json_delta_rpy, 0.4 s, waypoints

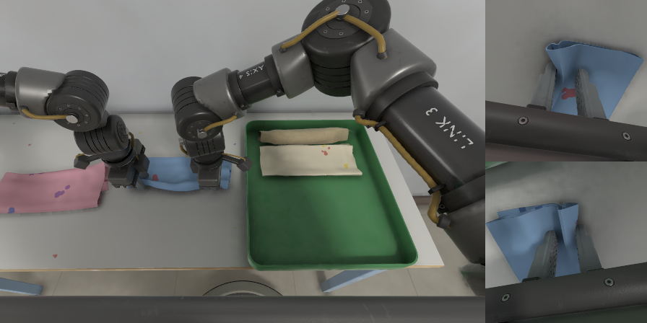R 442 75 14, 9 -1 -100, -100 1 -9, 23. L 446 274 14, 9 0 -100, 100 -2 9, 24. Base. Head 0 55. Camera 122 0 567, 57 0 -82, 0 -100 0

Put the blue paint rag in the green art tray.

{"right": {"position": {"x": 5.5, "y": 0.2, "z": -1.1}, "rotation": {"roll": 0.0, "pitch": -0.5, "yaw": 0.0}, "grip": 0.12}, "left": {"position": {"x": 5.2, "y": 0.2, "z": -1.2}, "rotation": {"roll": 0.0, "pitch": -0.8, "yaw": 0.0}, "grip": 0.13}}
